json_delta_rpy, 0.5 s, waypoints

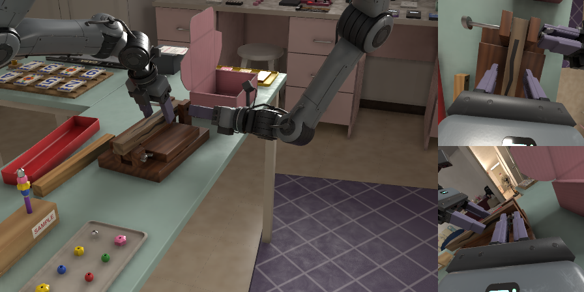R 397 36 85, 66 75 0, 69 -61 -39, 15. L 370 138 99, 30 -25 -92, -66 -75 0, 55. Base. Camera -801 286 624, 86 -22 -47, -26 -97 -1

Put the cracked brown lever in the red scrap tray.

{"right": {"position": {"x": 0.1, "y": 0.2, "z": 0.1}, "rotation": {"roll": 0.0, "pitch": 0.2, "yaw": 0.0}, "grip": 0.00}, "left": {"position": {"x": 1.5, "y": -1.1, "z": -4.5}, "rotation": {"roll": 0.0, "pitch": -0.1, "yaw": 0.0}, "grip": 0.00}, "base": {"forward": 0.0, "left": -0.2, "turn_left": 0.0}}
